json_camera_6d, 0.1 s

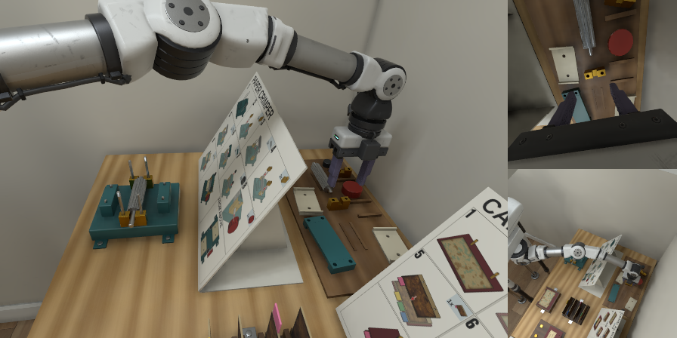R 207 24 655, -11 84 53, 97 -3 25, 62. Base. Camera 480, 7 -82 -57
{"arm": {"position": [0.207, 0.024, 0.655], "rotation": [-0.225, -0.544, 0.809, 0.968, -0.033, 0.247], "gripper": 0.062}, "base": [0.000, 0.000, 0.000]}

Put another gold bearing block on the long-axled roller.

{"arm": {"position": [0.209, 0.037, 0.672], "rotation": [-0.223, -0.562, 0.796, 0.971, -0.052, 0.235], "gripper": 0.062}, "base": [0.000, 0.000, 0.000]}
